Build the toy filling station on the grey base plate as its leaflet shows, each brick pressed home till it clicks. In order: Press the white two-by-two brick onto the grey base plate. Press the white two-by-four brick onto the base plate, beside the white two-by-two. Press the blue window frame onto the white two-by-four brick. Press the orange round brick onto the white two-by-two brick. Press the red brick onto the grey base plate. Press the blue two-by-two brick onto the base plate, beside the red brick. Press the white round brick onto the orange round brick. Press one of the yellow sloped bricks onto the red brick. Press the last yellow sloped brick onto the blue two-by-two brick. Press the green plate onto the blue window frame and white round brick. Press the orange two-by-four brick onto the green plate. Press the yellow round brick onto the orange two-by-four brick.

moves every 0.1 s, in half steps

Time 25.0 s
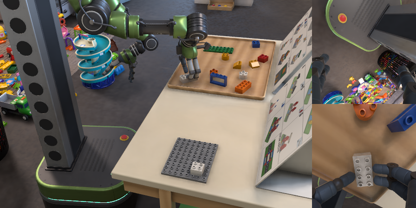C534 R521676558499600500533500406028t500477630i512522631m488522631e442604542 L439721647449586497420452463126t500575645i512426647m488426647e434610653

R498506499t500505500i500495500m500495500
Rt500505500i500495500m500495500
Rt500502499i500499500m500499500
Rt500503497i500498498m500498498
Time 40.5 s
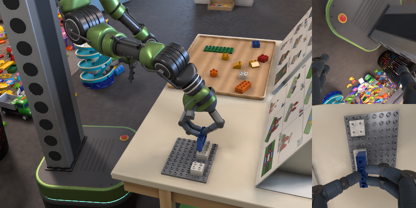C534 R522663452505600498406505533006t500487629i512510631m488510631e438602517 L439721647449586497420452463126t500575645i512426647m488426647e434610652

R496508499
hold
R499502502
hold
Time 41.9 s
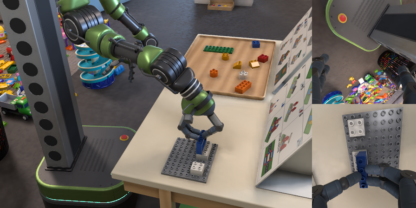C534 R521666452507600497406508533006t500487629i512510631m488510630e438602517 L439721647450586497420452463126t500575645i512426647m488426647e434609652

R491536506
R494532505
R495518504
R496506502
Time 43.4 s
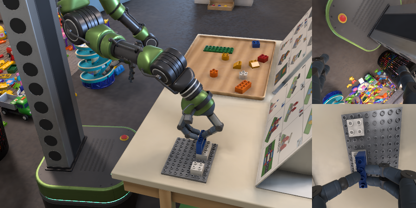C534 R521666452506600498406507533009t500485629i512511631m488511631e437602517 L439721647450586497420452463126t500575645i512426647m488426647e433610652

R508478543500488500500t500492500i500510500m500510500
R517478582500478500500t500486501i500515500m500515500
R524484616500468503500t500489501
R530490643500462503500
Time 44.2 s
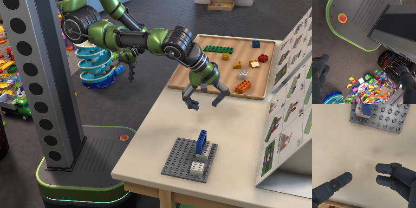C534 R529663488504600499400504499039t500471630i512528631m488528631e433606530 L439721647449586497420452463126t500575645i512426647m488426647e434610653

R532504657502458501500
R532506657502458501500
R532508657500456503500
R532510657500456503500
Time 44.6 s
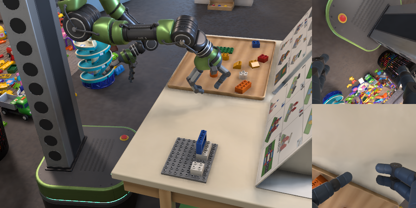C534 R535664514503600500403503475039t500471630i512528631m488528631e433607535 L439721647449586497420452463126t500575645i512426647m488426647e434610652

R532514657500456503500
R533516655500458503500
R532518654502458501500
R531520651502458501500
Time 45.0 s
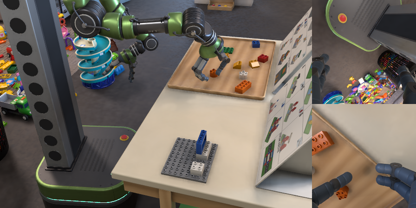C534 R541667540501600500412501452039t500471630i512528631m488528631e438605540 L439721647449586497420452463126t500575645i512426647m488426647e434610652

R530520643502460501500
R525518619502468501500
R516516591500476500500
R508512553500486500500
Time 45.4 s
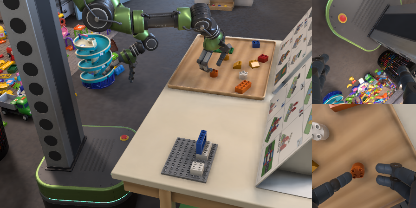C534 R545670561500600500423500436039t500471630i512528631m488528631e446603545 L439721647449586497420452463126t500575645i512426647m488426647e433610652

R503510527
R500506507
R499504502
hold
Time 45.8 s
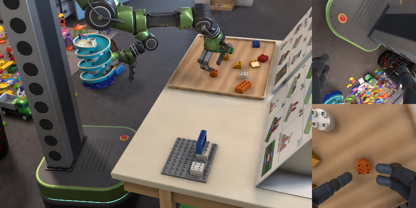C534 R546671564500600500425500434039t500471630i512528631m488528631e447602546 L439721647450586497420452463126t500575645i512426647m488426647e433610652

hold
R498500499
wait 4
R497500498
hold
hold
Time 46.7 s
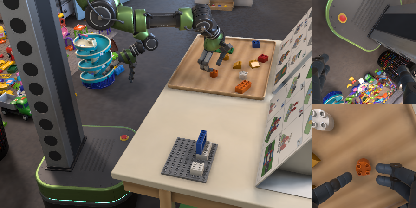C534 R546672564500600500425500434039t500471630i512528631m488528631e447602545 L439721647449586497420452463126t500575645i512426647m488426647e433610652

hold
R498510499500498500500t500504500i500495500m500495500
R498520499t500505500
R500524500t500505500i500494500m500495500
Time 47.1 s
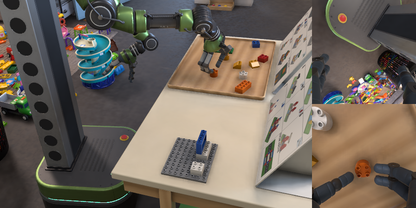C534 R546674564500600500426500433032t500475630i512524631m488524631e447602545 L439721647449586497420452463126t500575645i512426647m488426647e433610652

R500520500t500505500i500494500m500495500
R500512500t500505500i500494500m500495500
Rt500505500i500494500m500495500
Rt500501500i500494500m500495500
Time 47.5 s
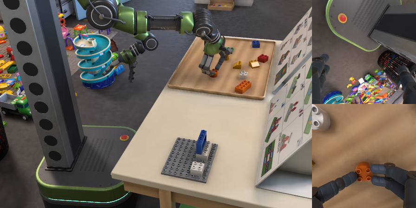C534 R546676564500600500426500433022t500480630i512518632m488519631e448602545 L439721647450586497420452463126t500575645i512426647m488426647e433610652

R497500500t500499500i500499500m500495500
Rt500502499i500498498m500498499
Rt500505498i500497498m500498498
Rt500507497i500496497m500497497
hold
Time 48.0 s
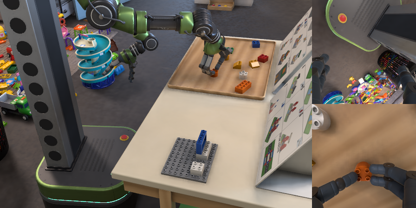C534 R546676564500600500426500433020t500481629i512517631m488518631e448602545 L439721647449586497420452463126t500575645i512426647m488426647e434610652

Ri500495498m500496498
hold
hold
R494486481500504500500t500508496i500494497m500495498
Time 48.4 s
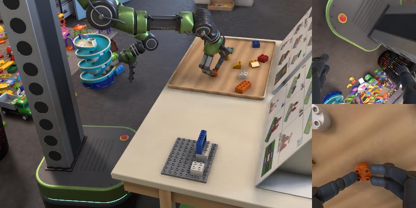C534 R546676564500600500426500433020t500481629i512517631m488518630e448602545 L439721647450586497420452463126t500575645i512426647m488426647e434610652

R489470457500510500500i500493497m500494498
R479460416500518500500t500509496
R471458380500528500500t500507497i500494497m500495498
R465462354501534498500
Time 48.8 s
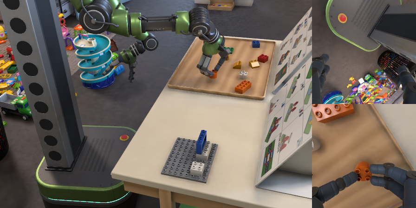C534 R543670550500600500419500442020t500481629i512517631m488518631e443604542 L439721647449586497420452463126t500575645i512426647m488426647e433610652

R463464343501538498500t500508496
R461468339501538498500t500509495i500493496m500494497
R461468339498538499500t500510495i500492496m500493497
R460472337498538499500
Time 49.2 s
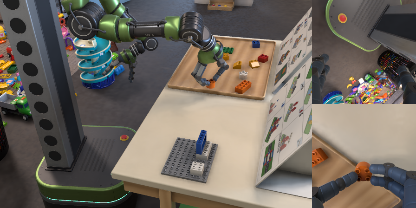C534 R537665523502600501408502461020t500481629i512517631m488518631e436606537 L439721647449586497420452463126t500575645i512426647m488426647e434610653

R463472337498538499500
R461476336498538499500
R461476336498538499500
R461476336498540499500t500509495m500494497
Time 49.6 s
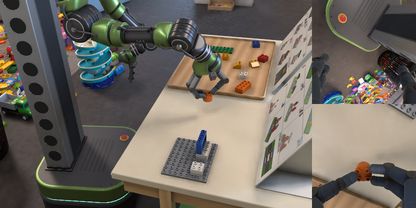C534 R531661496503600501402503482020t500481629i512517631m488518631e434606531 L439721647449586497420452463126t500575645i512426647m488426647e434610653

R460476337498540499500t500510495m500493497
R461478336498540499500t500510494
R461478339498538499500t500509495m500494497
R463482337498538499500t500510495m500493497
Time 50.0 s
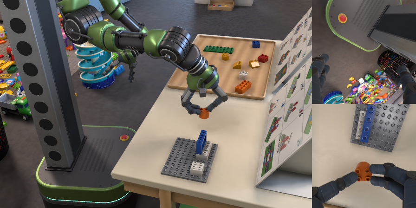C534 R525658469504600500400504504020t500481629i512517631m488518630e436604523 L439721647450586497420452463126t500575645i512426647m488426647e434610652

R463488337498538499500
R461494339498538499500t500509495
R462500344498538499500t500510494
R466512369498532499500
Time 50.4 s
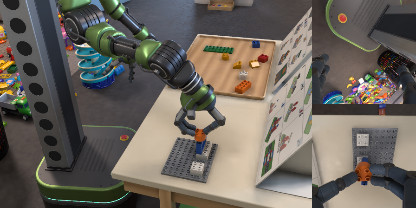C534 R519657442504600499403504526020t500481629i512517631m488518631e440599512 L439721647450586497420452463126t500575645i512426647m488426647e434610652

R474528400498524499500
R483544441497514500500
R493554473
R497544493
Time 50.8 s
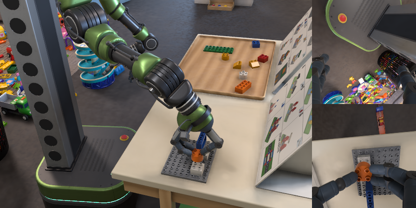C534 R517665432504600498406504534020t500481629i512517631m488518631e442595504 L439721647450586497420452463126t500575645i512426647m488426647e434610653

R497530500t500507496i500494497m500495498
R498514503498500499500
R498506503
hold
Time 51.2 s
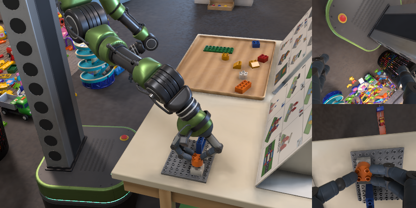C534 R517668432504600498406505534020t500481629i512517631m488518631e443595503 L439721647450586497420452463126t500575645i512426647m488426647e433610652

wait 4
R499496504
hold
hold
hold
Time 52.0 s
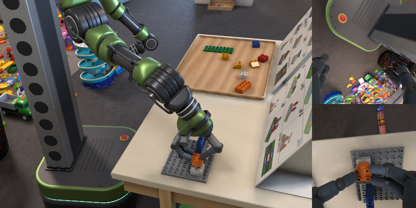C534 R517668432504600498406505533020t500481629i512517631m488518631e443595504 L439721647450586497420452463126t500575645i512426647m488426647e434610653

R499504502501500498500
R499508502504500498500
R499508502
R499506502
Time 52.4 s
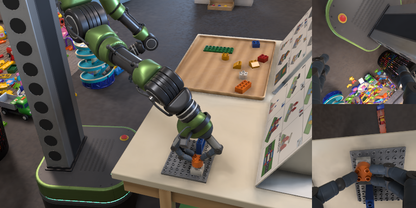C534 R517669432505600499406505534020t500481629i512517631m488518631e443595503 L439721647450586497420452463126t500575645i512426647m488426647e434610653

hold
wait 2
R498500503
R498502503499500502500
R498506503
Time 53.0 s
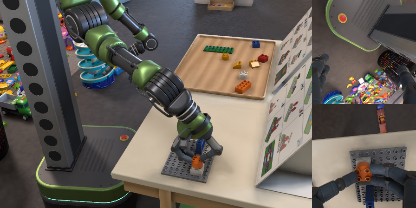C534 R517670432505600499406505534020t500481629i512517631m488518631e443594503 L439721647450586497420452463126t500575645i512426647m488426647e434610653

R499508502
R498516503
R495526506t500508496i500493497
R493534507t500510496i500492497m500494498
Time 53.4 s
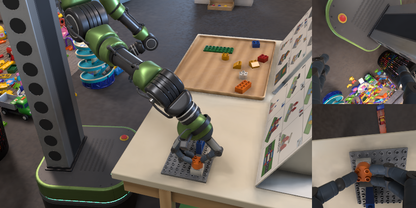C534 R517671432505600499406505534020t500481628i512517630m488518630e444594502 L439721647450586497420452463126t500575645i512426647m488426647e434610653

R491536509t500511495m500493498
R491536509t500510496i500491496m500492496
R491532509
R493518507
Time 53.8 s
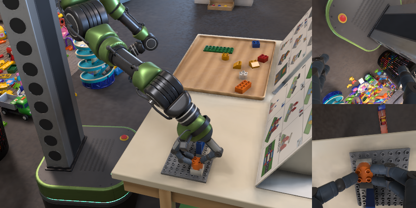C534 R517672432506600498406506534020t500482626i512519631m488519631e444594502 L439721648450586497420452464126t500575645i512426647m488426647e434609653

R495504504
R495500504
R495498504
hold
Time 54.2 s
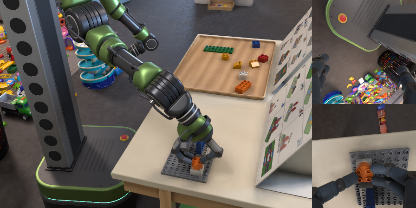C534 R517671432505600499406505534020t500482627i512519631m488519631e443594503 L440721647449586497420452463126t500575645i512426647m488426647e434610652

hold
hold
R498500503
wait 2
R499498502t500505498i500495498m500495498
Rt500499500i500499500m500499500
R499496502t500498500i500502500m500502500
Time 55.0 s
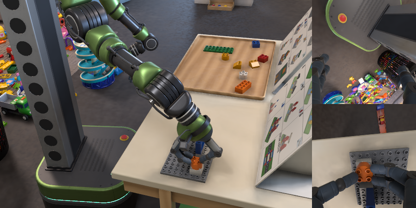C534 R517671433504600499406504534020t500482627i512519631m488519631e443594503 L439721647450586497420452463126t500575645i512426647m488426647e433610652

R499494502t500497500i500503500m500503500
R499486502t500496500i500505500m500505500
R499476502t500492501i500509500m500508500
R499464502i500507499
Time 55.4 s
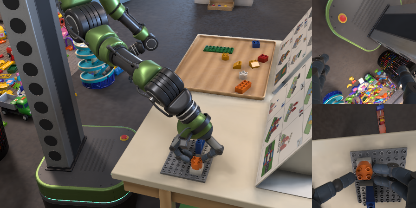C534 R517669432504600499406504534032t500476628i512525632m488525631e443595503 L439721647449586497420452463126t500575645i512426647m488426647e433610652

R498454503t500494501
R499446502t500497501
R498446503t500498501
R499458502
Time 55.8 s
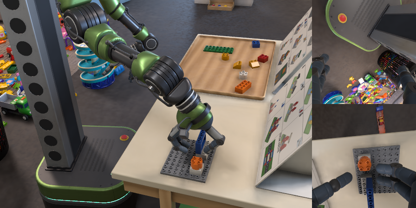C534 R517661433504600499406504534040t500472629i512528631m488528631e442596504 L439721647449586497420452463126t500575645i512426647m488426647e433610652

hold
hold
Rm500500499
hold
hold
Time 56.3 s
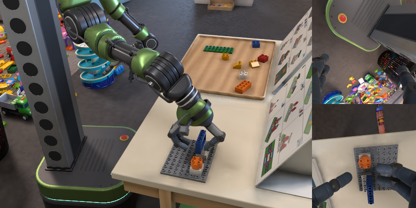C534 R517659433504600499406504534040t500471629i512528631m488528630e442596504 L439721647449586497420452463126t500575645i512426647m488426647e434610653

B501503500
B506512500
B512525500
B518537500
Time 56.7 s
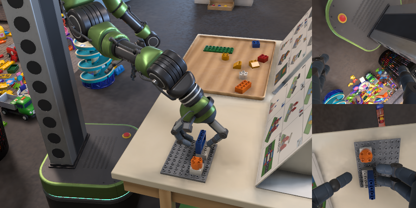C534 R520660438504600500406504534040t500471629i512528631m488528630e445596509 L443720653450586498420453463126t500575645i512426647m488426647e437610657

B523546500
B526551500
B527554499
B526552499
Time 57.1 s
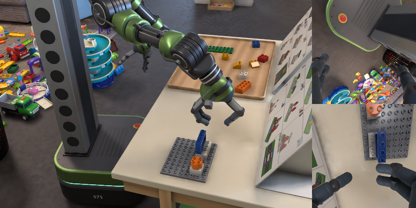C534 R535659460504600499406504534040t500471629i512528631m488528630e459596529 L458721675449586497420452464126t500575645i512426647m488426647e451610677

B524547500
B520539500
B515530500
B508517500
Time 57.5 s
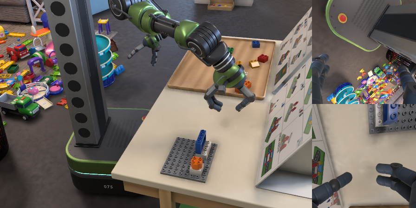C534 R546659475504600499406504534040t500471629i512528631m488528630e470596546 L468721690449586497420452464126t500575645i512426647m488426647e461610694

hold
hold
hold
hold
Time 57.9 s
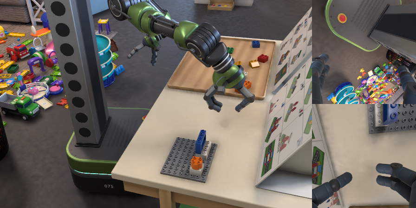C534 R544660474504600499406504534040t500471629i512528631m488528630e470596547 L468721689450586497420452463126t500575645i512426647m488426647e462610695

hold
hold
hold
hold
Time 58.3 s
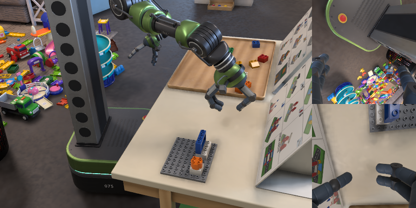C534 R546659475504600499406504534040t500471629i512528631m488528630e470596547 L468721690449586497420452464126t500575645i512426647m488426647e462610695

hold
hold
hold
hold
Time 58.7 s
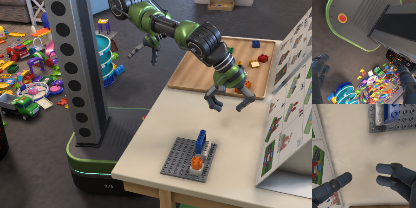C534 R545659475504600499406504534040t500471629i512528631m488528630e470596547 L468721689450586497420452463126t500575645i512426647m488426647e462610695

R510492524500494500500
R521486550500486500500
R536476583500476500500
R550470608500470500500
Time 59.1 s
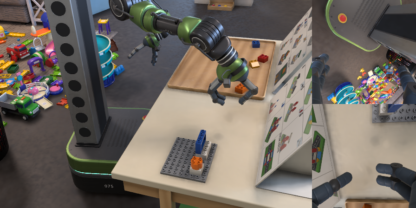C534 R549657483504600499403504525040t500471629i512528631m488528630e470597550 L468721689450586497420452463126t500575645i512426647m488426647e462610695

R558468628500464503500
R563466637500462503500
R566468641500460503500
R566470641500460500500
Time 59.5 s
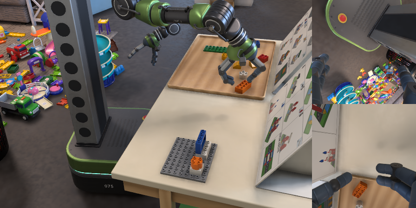C534 R560652505503600500400503504040t500471629i512528631m488528630e472600558 L468721690449586497420452464126t500575645i512426647m488426647e462610695

R566472641500460500500
R566474641502460501500
R566476641502460501500
R566476641502460501500
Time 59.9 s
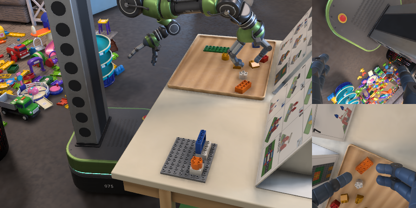C534 R571648528502600500402502481040t500471629i512528631m488528630e475600564 L468721690449586497420452464126t500575645i512426647m488426647e462610695

R566480641500460500500
R566482641500458500500
R567484643500458500500
R567486643502458501500
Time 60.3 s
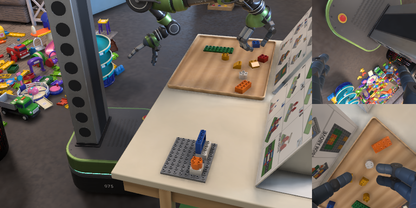C534 R582646551501600500409501459040t500471629i512528631m488528630e482598570 L468721690449586497420452464126t500575645i512426647m488426647e462610695

R567490643502460501500
R566490641500460500500
R564492640500460500500
R560494632500462500500
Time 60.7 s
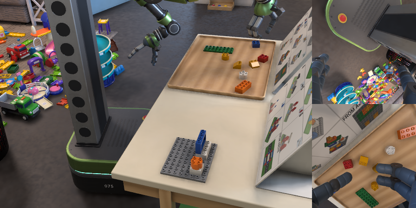C534 R593644575500600500421500439040t500471629i512528631m488528630e492593576 L468721690449586497420452464126t500575645i512426647m488426647e462610695

R549496610500470500500
R537498581500478500500
R521500550500486500500
R508504523
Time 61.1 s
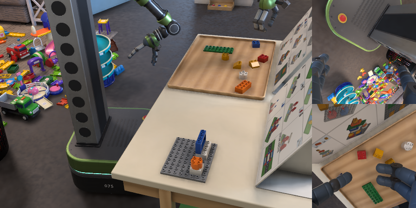C534 R600644588500600499429499429040t500471629i512528631m488528630e500587581 L468721690449586497420452464126t500575645i512426647m488426647e462610695

R501504508
R499504502
R498502499
hold
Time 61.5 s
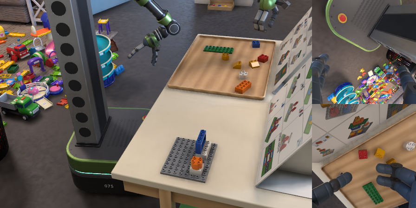C534 R600645588500600500430500429040t500471629i512528631m488528630e501586581 L468721690449586497420452464126t500575645i512426647m488426647e462610695

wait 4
R497498498
hold
R497500498
hold
hold
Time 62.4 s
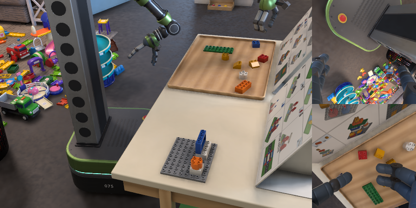C534 R600646588500600500430500429040t500471629i512528631m488528630e501586581 L468721690449586497420452464126t500575645i512426647m488426647e462610695

R497502500 L497502500e503504500
R497512500e503512500 L497514500e503514500
R497530500e503530500 L498530499e503532500
R497548500e503544500 L500548500e510544500
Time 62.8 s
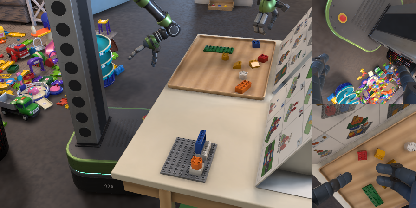C534 R599649588500600500430500429040t500471629i512528631m488528630e501588581 L468724690449586497420452464126t500575645i512426647m488426647e462611695

R498562499e503550500 L500564500e526550502
R498564499e503552500 L500566500e526552502
R498558499e503552500 L500560500e514554501
R497554500e503554500 L500556500e504554501
